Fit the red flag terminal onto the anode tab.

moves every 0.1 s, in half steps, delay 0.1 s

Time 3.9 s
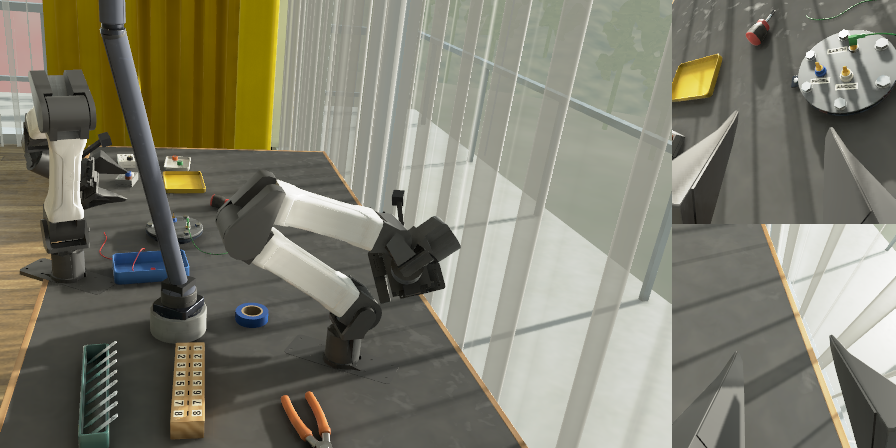C523 R540644557511555583594467509075 L384642616564551557521560423075

hold
R495490507497490497500
R487474516491476490500
R477458530484460481500
R468452541480446475496
R463454550480438470500
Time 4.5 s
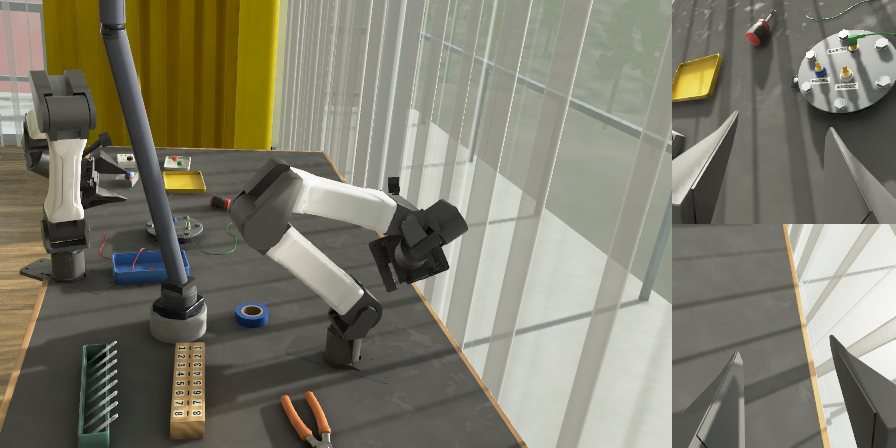C523 R537638561500560580587461529072 L384642616564551557521560423075

R459458555480436468497
R455466558480434468500
R454470561483434467497
R449476562485434468500
R441480561489434468496
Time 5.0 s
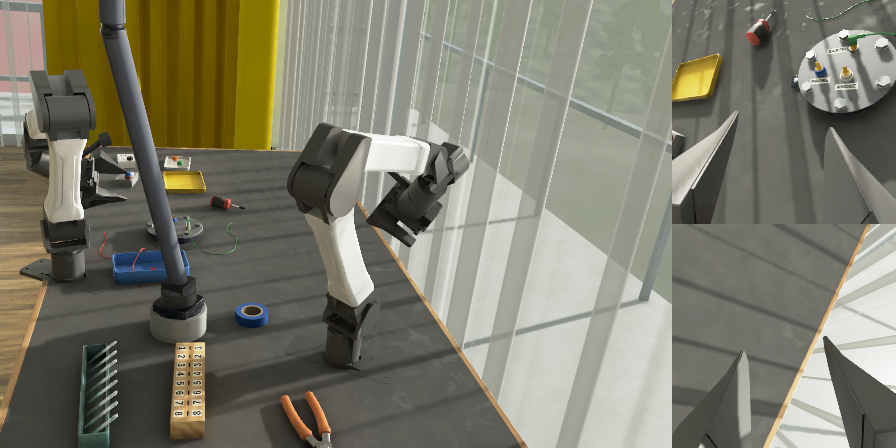C523 R526629575477575563544451575065 L384642616564551557521560423075

R434484558491432468500
R428488555491432468496
R421494552494432467500
R413500549496432468495
R405506544497430469500
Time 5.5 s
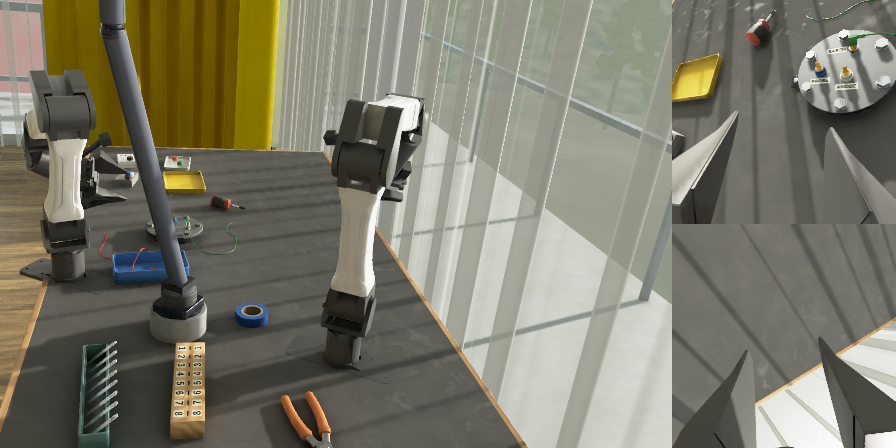C523 R507625590469587539476453585052 L384642616564551557521560423075

R400512540497430469496
R392518534499430470500
R387524528501432470496
R381532517503430471500
R379536507502430473496
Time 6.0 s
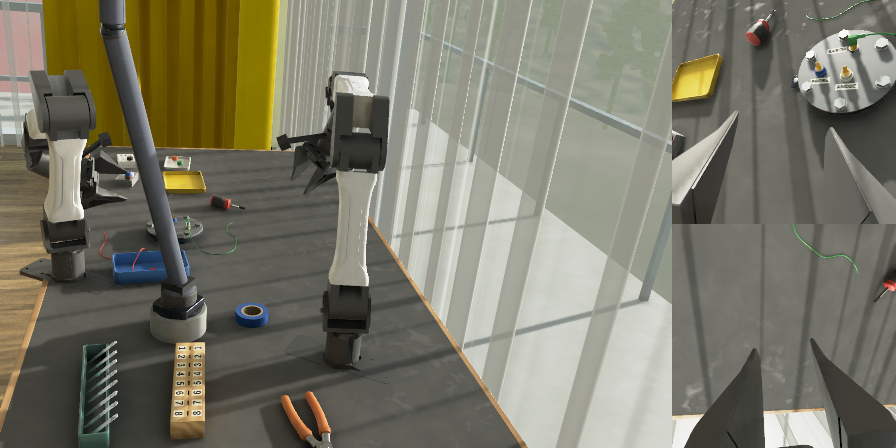C523 R481630598474594523422466553044 L384642616564551557521560423075

R374540497502432473500
R373544488504434474497
R374544476505438476500
R376544465506440479497
R382544457506444479500
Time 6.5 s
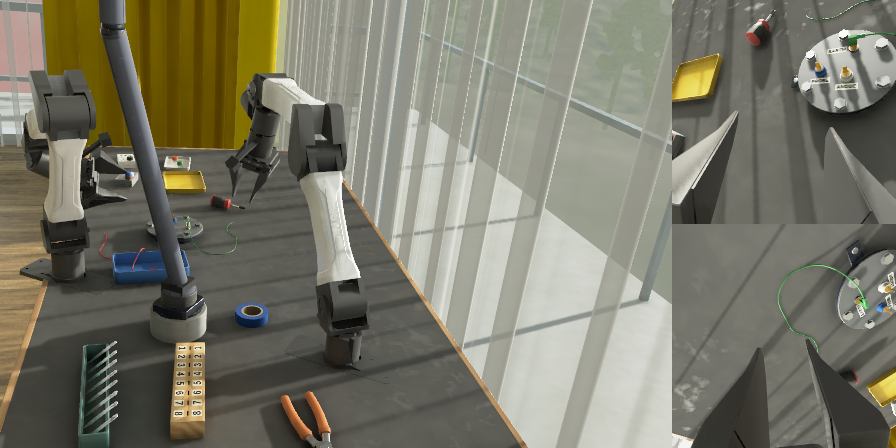C523 R453638596483597516402482507034 L384642616564551557521560423075

R386550450507448481500
R393554444507454483500
R400558437506458485497
R406556434504468489500
R415554432502478490500
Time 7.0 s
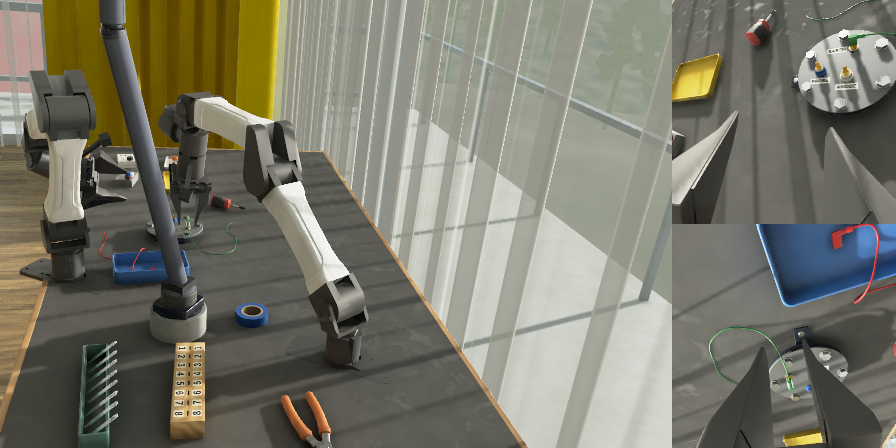C523 R427651583491598516406497467031 L384642616564551557521560423075

R435548442500488494500
R458542455
R477530471
R490516487
hold
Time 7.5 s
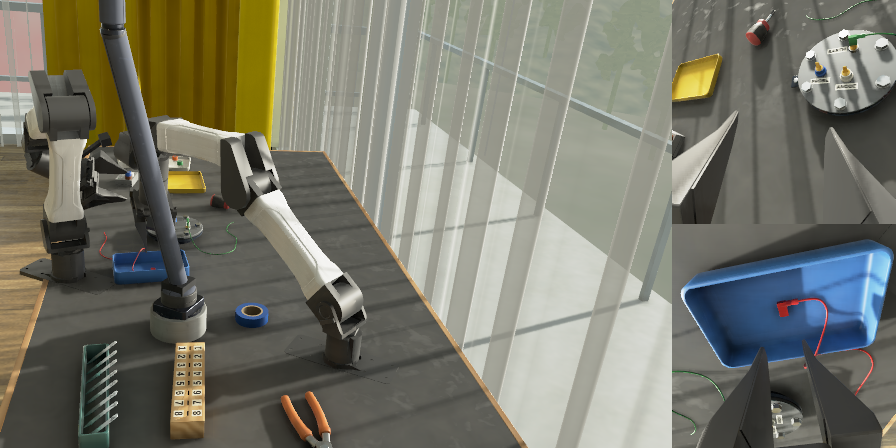C523 R415660572493598516408500460031 L384642616564551557521560423075

hold
R502504501500500500490
R501516496
R501528492502498501500
R502530494
R502522494
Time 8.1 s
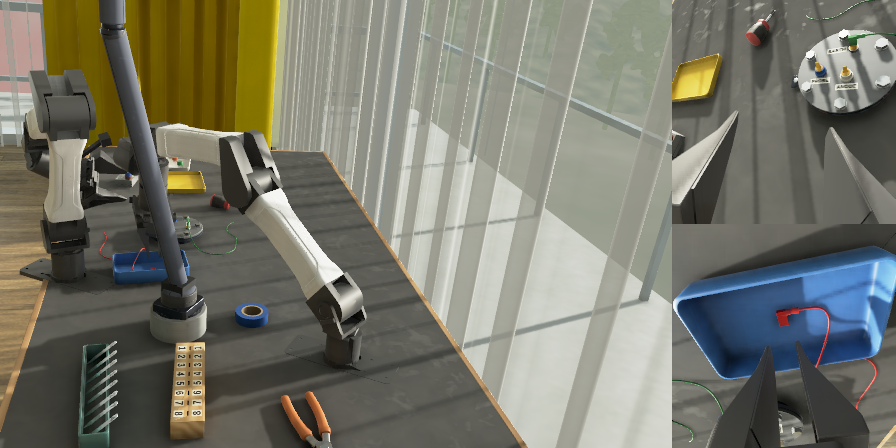C523 R414664571493598516409500459021 L384642616564551557521560423075

R500510496
hold
hold
hold
R497500497502500501497
R496506494502500501495
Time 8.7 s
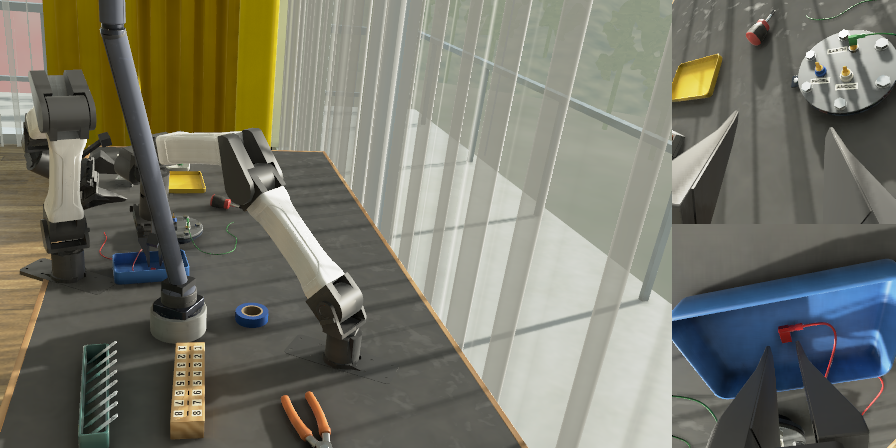C523 R415668570492598516409500459021 L384642616564551557521560423075

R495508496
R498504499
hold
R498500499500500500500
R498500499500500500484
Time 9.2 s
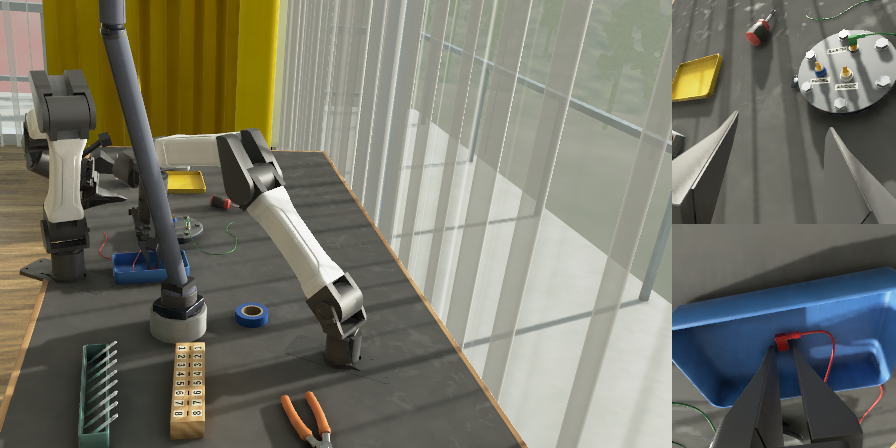C523 R414670570492598516409499459016 L384642616564551557521560423075

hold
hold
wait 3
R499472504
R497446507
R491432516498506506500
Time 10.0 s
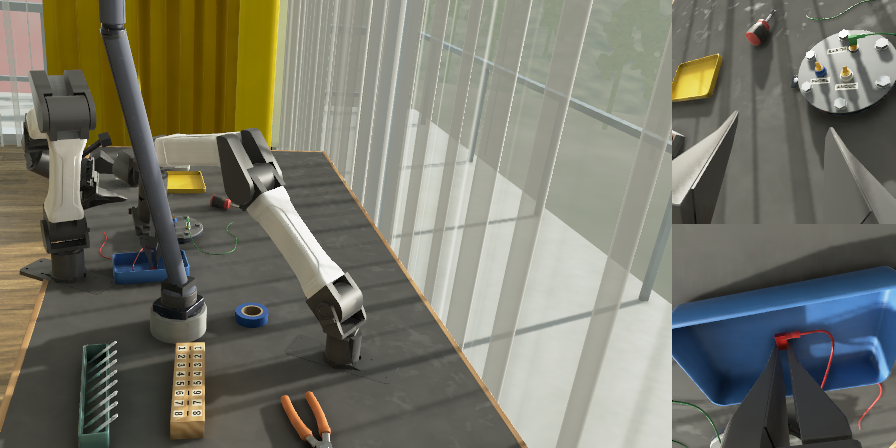C523 R415668570493598516409500459007 L384642616564551557521560423075

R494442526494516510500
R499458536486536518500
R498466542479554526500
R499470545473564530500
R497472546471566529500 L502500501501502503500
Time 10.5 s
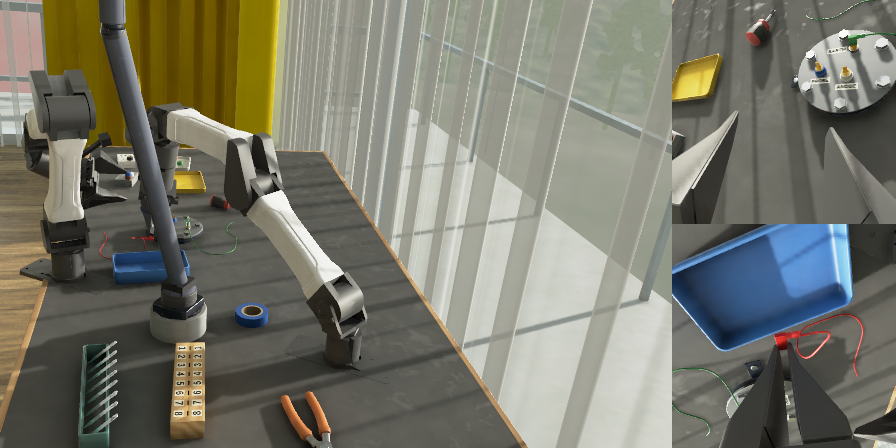C523 R413654577482598509402483487008 L384642616564551557521560423075

R499474545467566528500 L513498499502514512500
R502476544464564525500 L525494497504528523494
R506478543461564523500 L539488494509544536500
R510476545457564522500 L549484491514554545487
R514478546456562519500 L555482487517558548500
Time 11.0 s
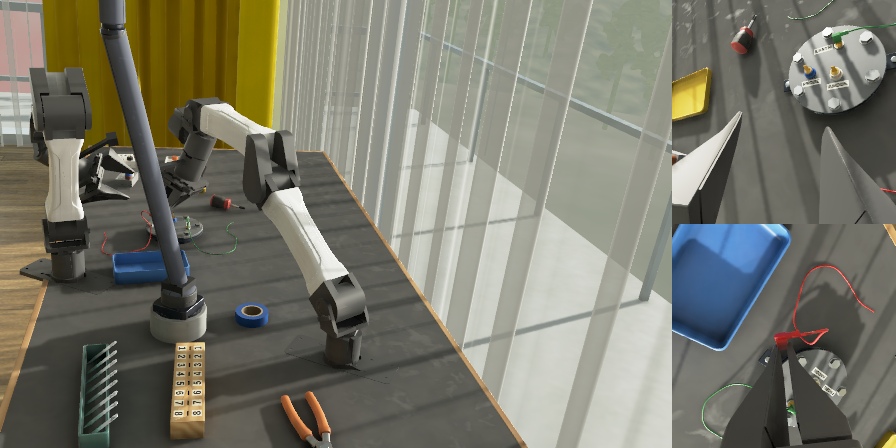C523 R414649587464593497414469541007 L389641616565559548499564423069

R516482547452560517500 L557480482519560549484
R518482546452558517500 L558476478525560546500
R519488544450558517500 L560474474528560543487
R520492540451554515500 L559472470530556538500
R521490539455550516500 L560474468530552533494
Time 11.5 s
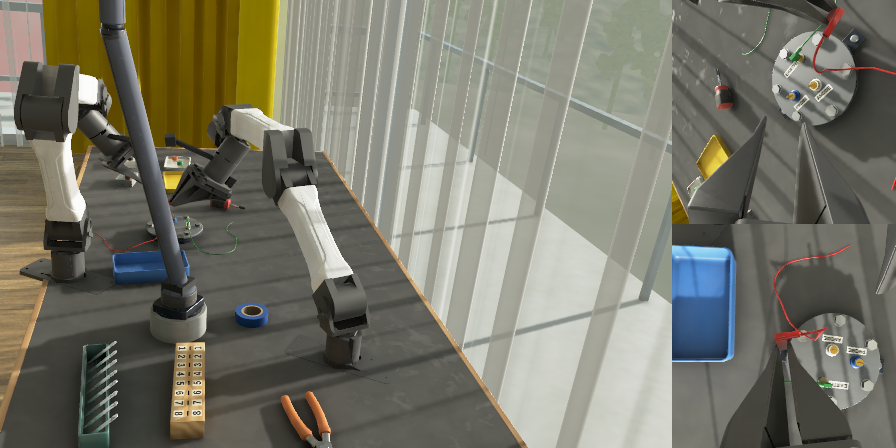C523 R417643599445582486452483586007 L403636612558576530441564452027

R520488532464540514500 L556484473521536523500
R517486522474528511500 L548494478512522513500
R508484512486514507500 L529498486506510507500
R503484503 L513498494
R501482503
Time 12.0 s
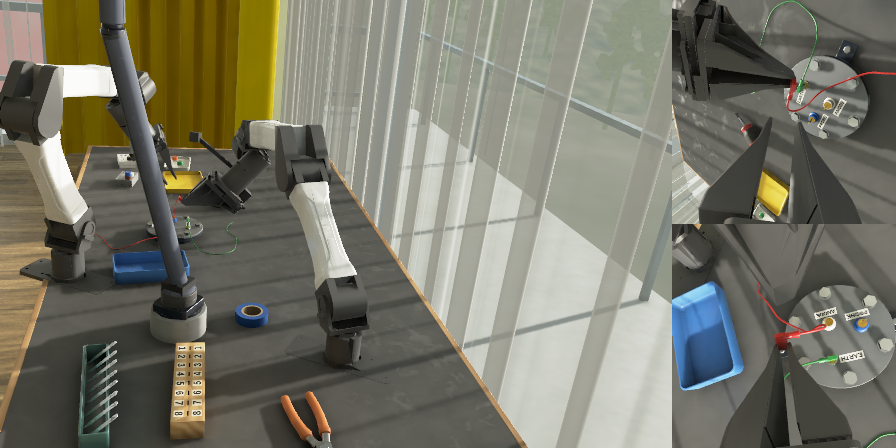C523 R421644605433572482481507598007 L416633606551581527420557481021

hold
hold
hold
hold
L506506502503502499497
L510512502504502495500
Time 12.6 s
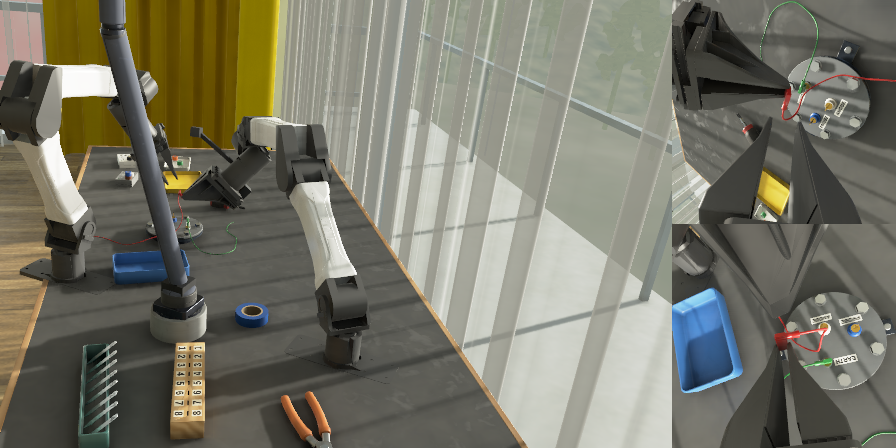C523 R421643605433572482481507598007 L416633606551581527420557481021

L515522500502504494500
L516526498502504494500
L514522497
L509516499
L506508500
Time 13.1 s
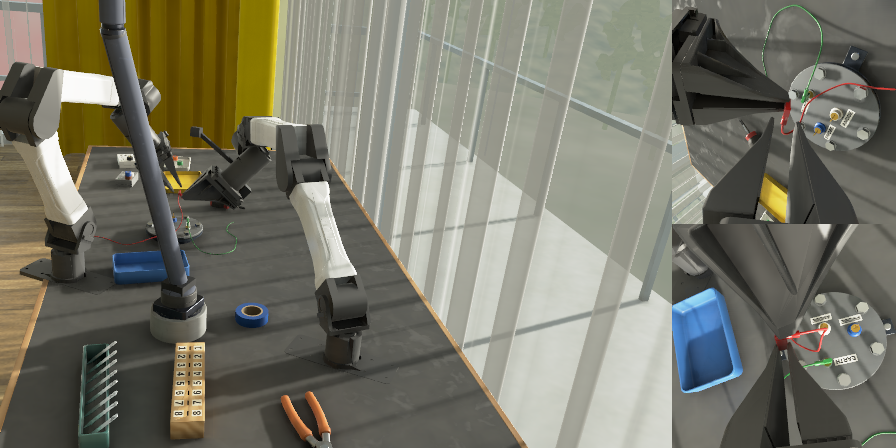C523 R421643605433572482481507598007 L419638606555579527422560484018

hold
hold
hold
L503506497498500499497
L505510493
L504510495
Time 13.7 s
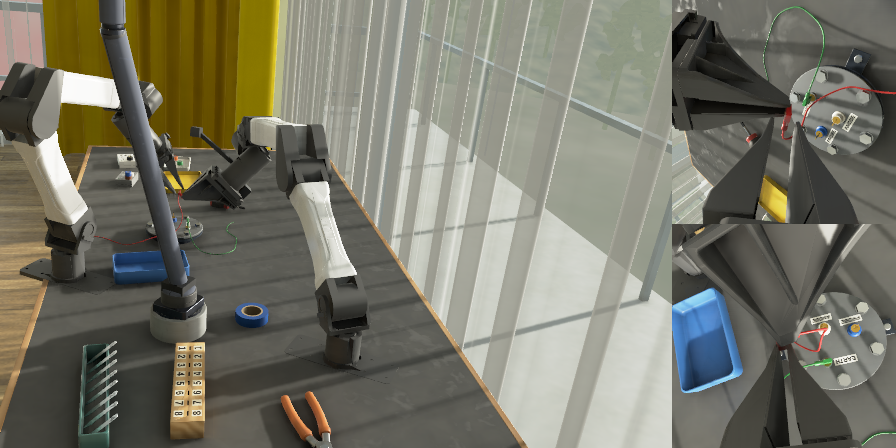C523 R421643605433572482481507598007 L419639606555579528422560484018

hold
hold
hold
L500500500500500500485
hold
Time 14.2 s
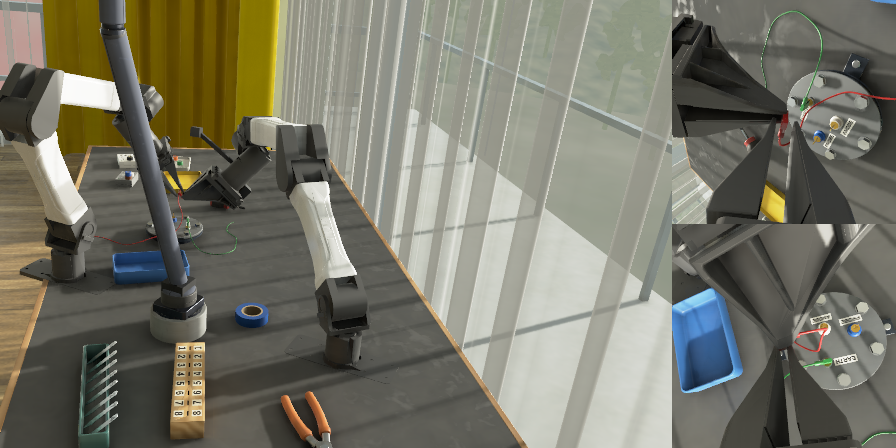C523 R421643605433572482481507598007 L420640605555579527422560484015

hold
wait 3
R501486503504502501514
hold
R501488503
hold
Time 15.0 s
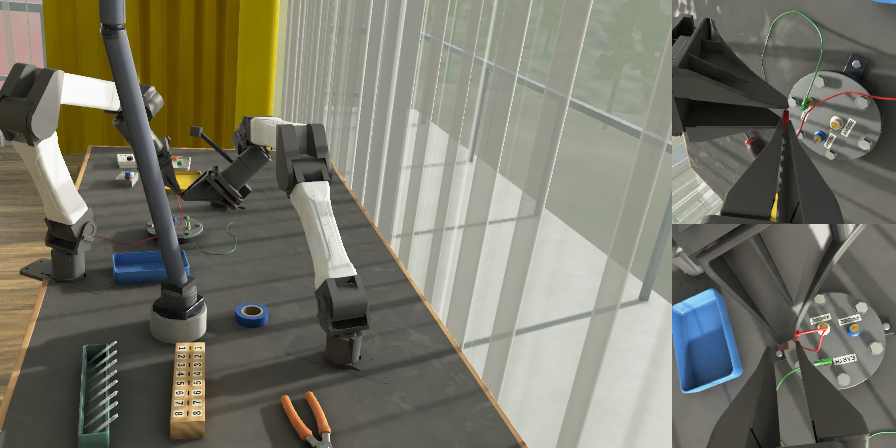C523 R421643605433572483481506598021 L420640605556579527422561484004

R511490504
R525480508
R542466514501500503516 L497500503498500510500
R554448522503500508500 L487502510495498524500
R551448523504500512522 L479506520494496541500
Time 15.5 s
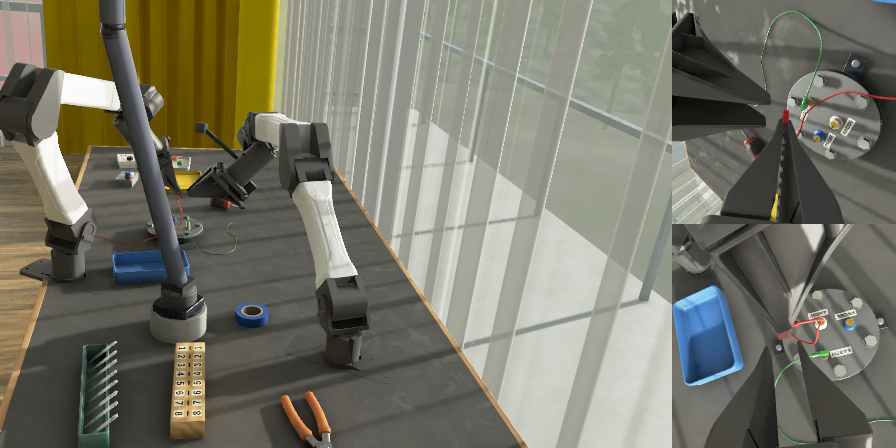C523 R426640607432572483481506598034 L420640605554580527421559484004

R535464516502500516500 L475516529494498558500
R519480507501498513519 L473530535494500569500
R509494504 L470544538496502569500
R504496501 L474548528497504555500
L486544518498504532500
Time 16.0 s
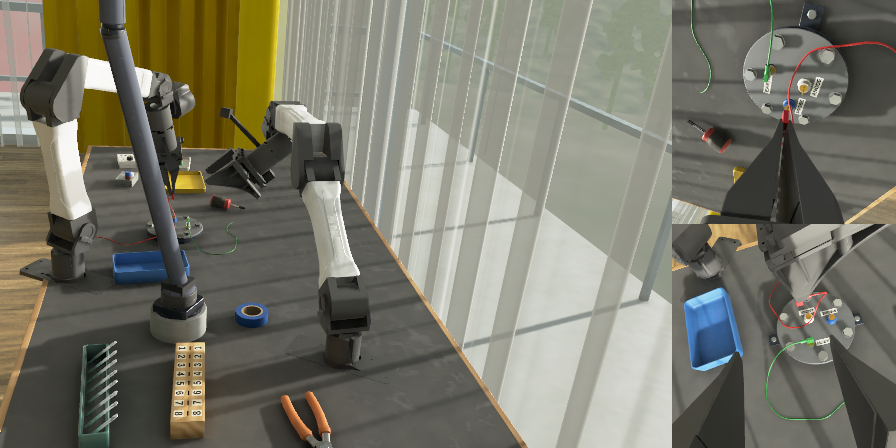C523 R433631610426565484481502598075 L414646613511597524403515481004

L495530507500502511500
L499516504
L500508500
hold
hold
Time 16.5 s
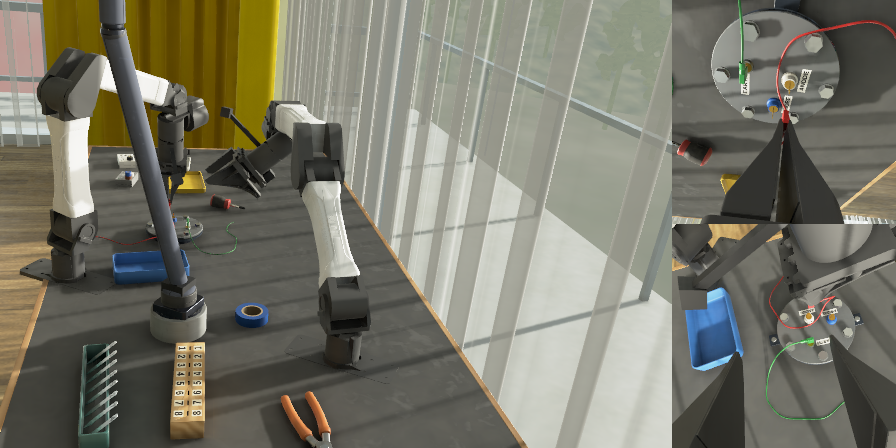C523 R433631610426566484481502598075 L412652615498597524402502482004

L500512496498498499500
L499522493496496499500
L499526491496496499500
L500524494499496497500
L501516496
L501508498
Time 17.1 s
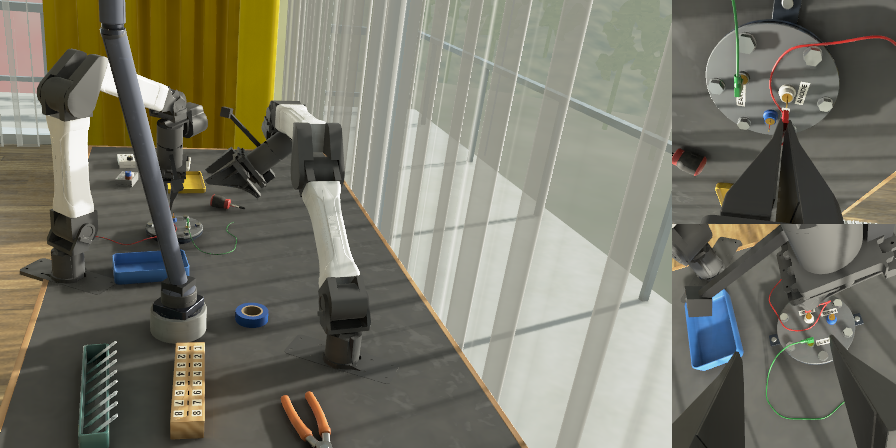C523 R433631610426565484481502598075 L412657614499598522402503479004

hold
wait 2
L500500500498498499500
L499502502
L499506502501498498500
L499508502
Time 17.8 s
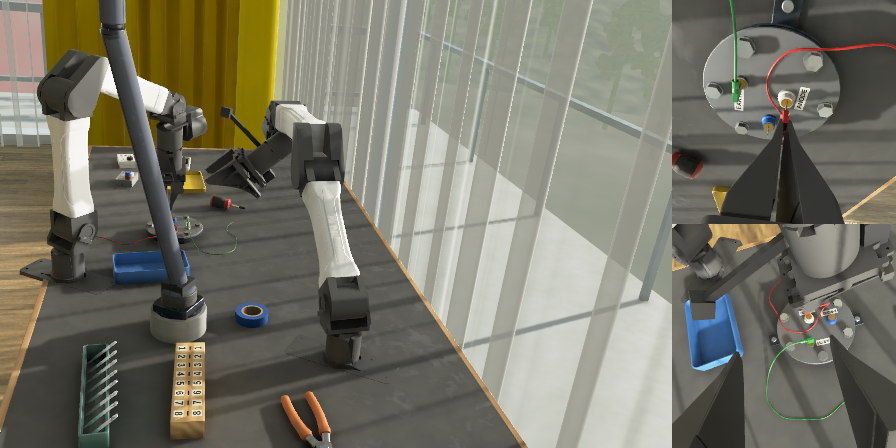C523 R433631610426565484481502598075 L411657614498598521402503479004

hold
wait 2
L496516490495500502500
L490528481489500506500
L481540471483498510500
L473552459477500514500
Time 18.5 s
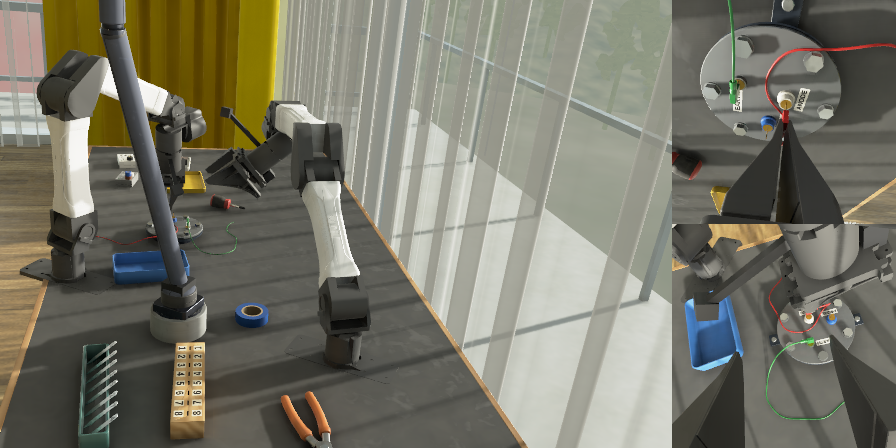C523 R433631610426565484481502598075 L411658614498598522402503479004

L468562451472500517500
L463570442468500520500
L461576435466500521500
L455582428463500522500
R500500500500500500500 L500500500500500500500
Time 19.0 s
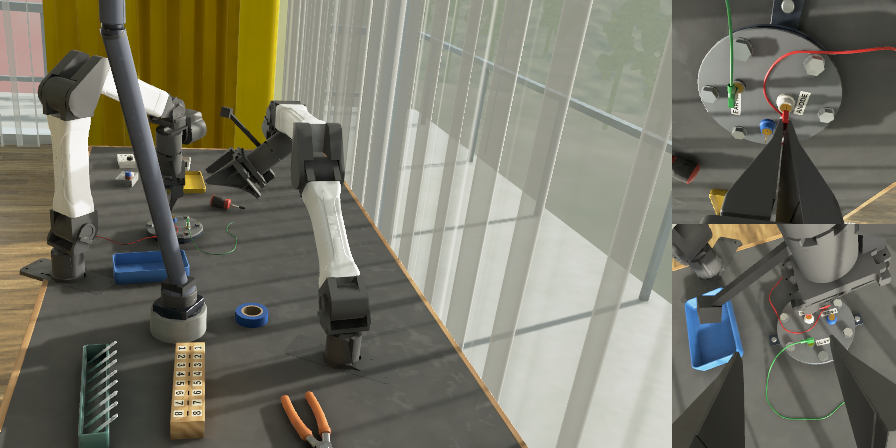C523 R433631610426565484481502598075 L411660614498598521403502478004

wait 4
L499500502500500500500
L502494505503500499500
L506488511506500496500
L509480516509498495500
hold
L509480516
hold
hold
L506488513506500496500
L503496508503500499516
L504496506
L501496507
hold
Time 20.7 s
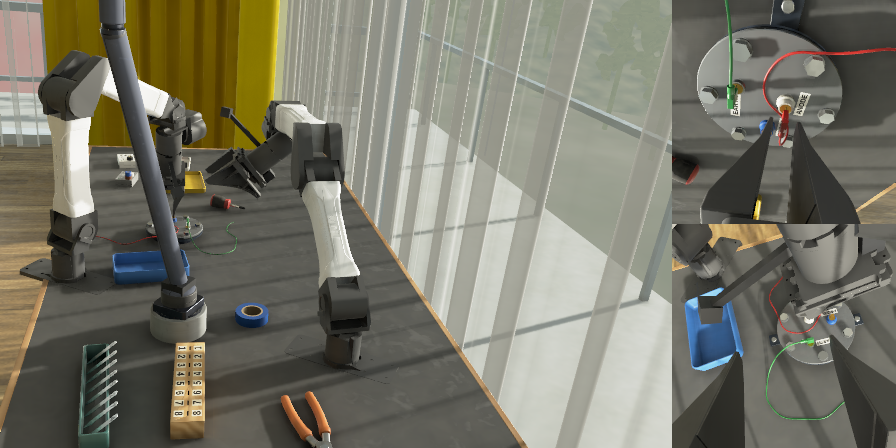C523 R433631610426566484481502598075 L411660614498598522403503478020

L502494505503500499503
L502480505
L501464503501500498515
L498444499
L493430495502500501522
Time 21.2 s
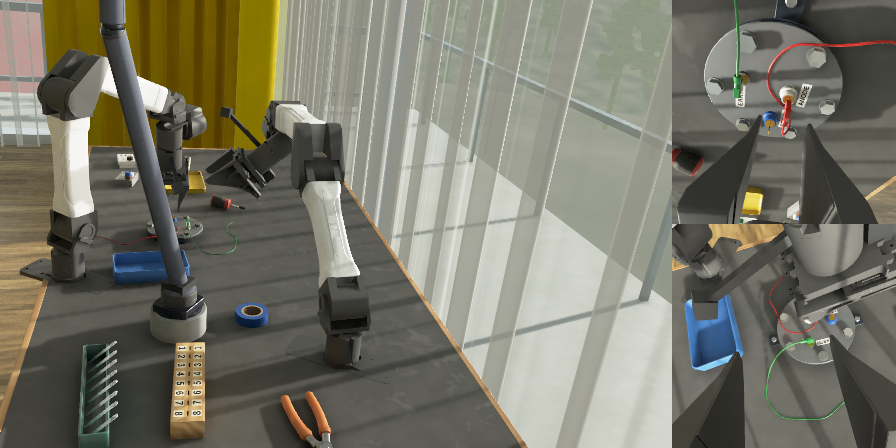C523 R433631610426566484481502598075 L411654615499598522403504478038

L488424491502500501500
L486428488500500500516
L489444485
L492460488
L494478493
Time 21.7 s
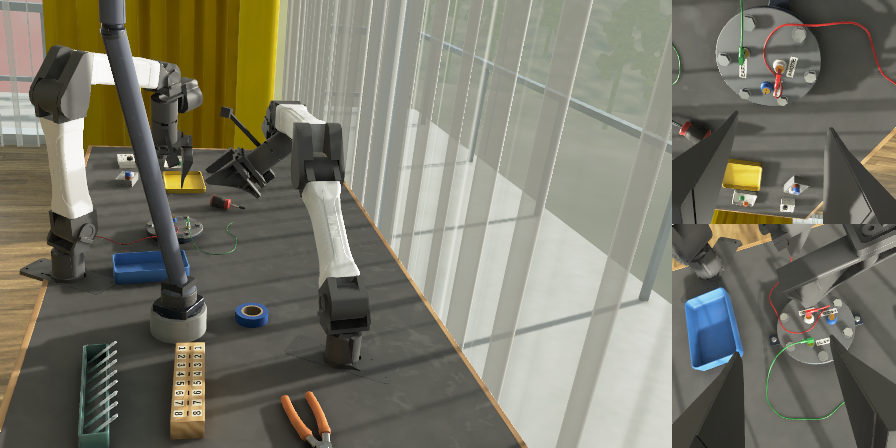C523 R433631610426566484481502598075 L409640612498597522403503478075

hold
hold
hold
hold
hold
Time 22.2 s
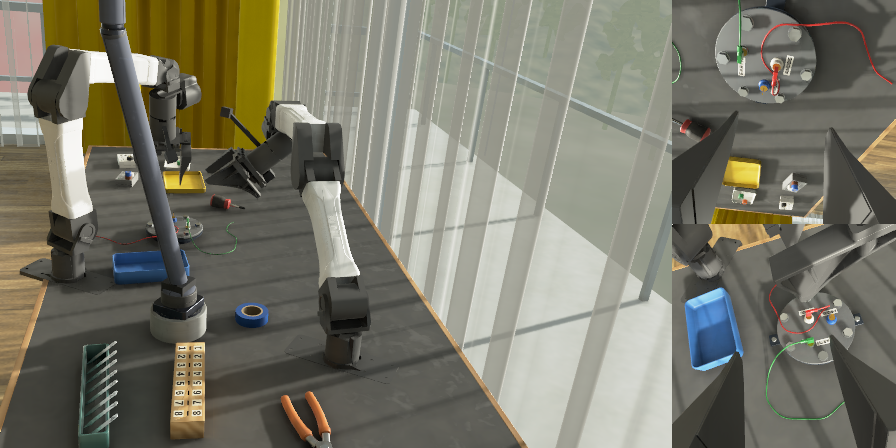C523 R433631610426566484481502598075 L409639611498597522402503478075

hold
hold
hold
hold
hold
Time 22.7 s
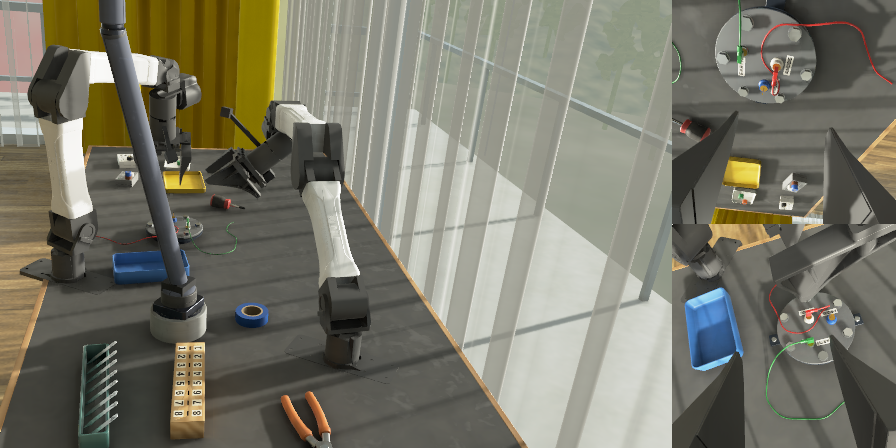C523 R433631610426566484481502598075 L409639611498597522402503478075

done
